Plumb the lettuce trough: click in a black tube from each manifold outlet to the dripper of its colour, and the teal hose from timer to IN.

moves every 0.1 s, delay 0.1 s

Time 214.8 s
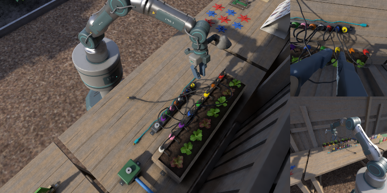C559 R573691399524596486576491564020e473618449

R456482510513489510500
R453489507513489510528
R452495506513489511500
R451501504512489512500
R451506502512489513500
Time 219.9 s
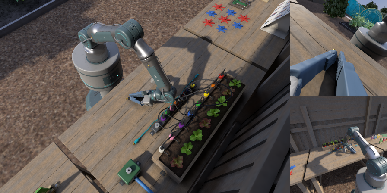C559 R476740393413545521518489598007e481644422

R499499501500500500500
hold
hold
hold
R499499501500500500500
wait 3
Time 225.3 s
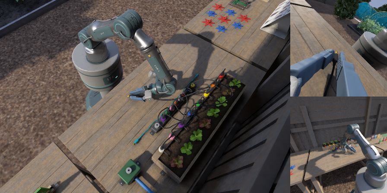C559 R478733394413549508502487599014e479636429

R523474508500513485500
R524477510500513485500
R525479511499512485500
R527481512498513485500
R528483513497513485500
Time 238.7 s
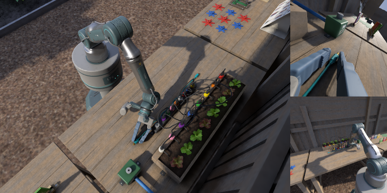C559 R485740322465545418407489534024e469635418

hold
hold
hold
R499500501501500500500
R499500501501500500495
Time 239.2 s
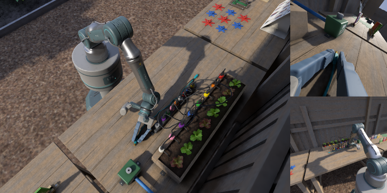C559 R485741322465545418407489534014e469636418

hold
hold
R501488507503503499500
R502477513506507498500
R502473515508511497500
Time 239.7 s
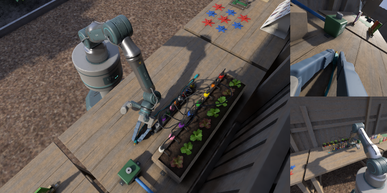C559 R486738323463548420408488536014e469634419

R500479514510513497500
R499482514512515496500
R499483515512515494500
R498483516511515493500
R498483516510515493500
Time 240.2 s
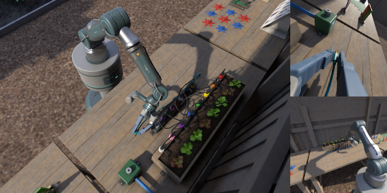C559 R486728331450565443418486556014e466628423

R498483517510515492500
R498484517510515492500
R497485517509515491500
R497485517509515491500
R497485518508515490500
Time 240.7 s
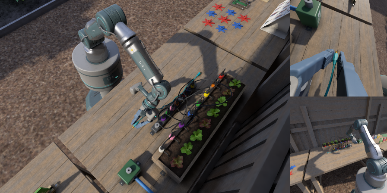C559 R485720340448580470434485574014e462625423

R498486518507515490500
R498487517506516490500
R499488516506515489500
R500489516506515488500
R500489516505515488500
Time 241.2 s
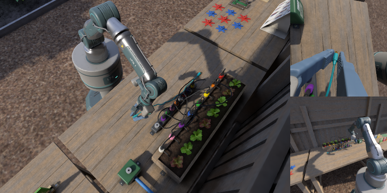C559 R484713348460591494455486588014e456621423

R501491515504515489500
R502492514503516488500
R503493513502516488500
R504493512502515488500
R506495510501515488500
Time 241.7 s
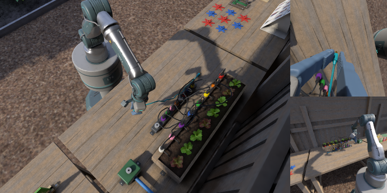C559 R485709356481598508479488597014e448616426

R506496509500515487500
R507497507499515487500
R508498506498515488500
R511501504498515488500
R512502503497516488500
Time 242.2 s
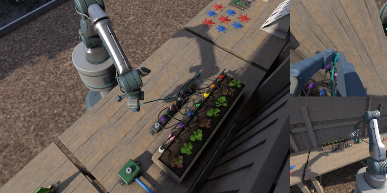C559 R490709359506599509505490599014e441610430

R513503500497516488500
R514504499496515489500
R516506496495515489500
R518507494494515489500
R519510492494516489500
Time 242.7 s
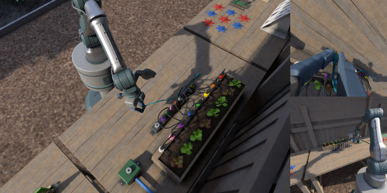C559 R497712358527596498532493594014e438607434

R522512489494515490500
R527517483494513491500
R532521478494511493500
R530521478496507496500
R525517482
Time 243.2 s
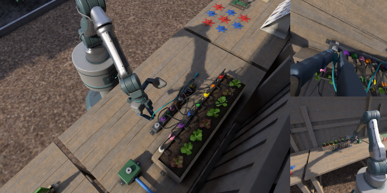C559 R512721349539590480553496585014e442610431

R514509490
hold
hold
R499498501
hold
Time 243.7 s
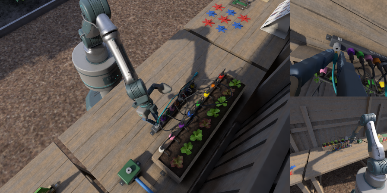C559 R517725345539590479554496584014e447615426

hold
R499501501
R498503501
R499505501
R500505501500500499500
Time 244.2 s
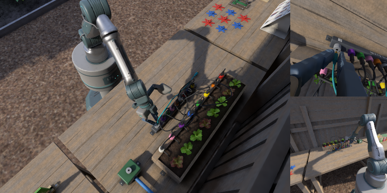C559 R516726345539590479554496584014e447615426

R500504501
R499504501500500500490
R499505501
R500506501
R500508501501500500500
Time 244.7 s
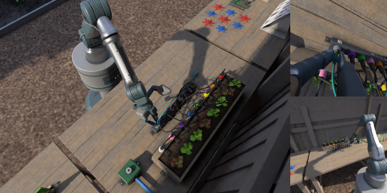C559 R516729345540589479554496584014e448616425

R499511501502500500500
R499515502503500500500
R498518503504500501500
R497522503505500503500
R497524504
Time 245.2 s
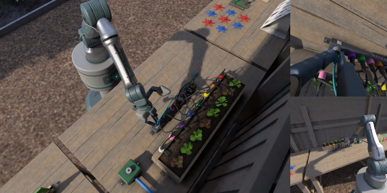C559 R516731345541589481554493584012e448617423

R498521503
R498519503
R499512502503500502500
R500504501502501501500
R501500500501501500500
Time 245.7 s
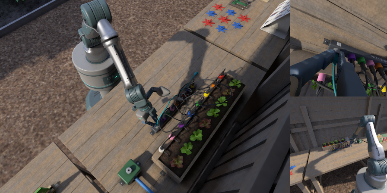C559 R516732346541590482553493585012e448618422

R501496500499501499500
hold
hold
hold
hold
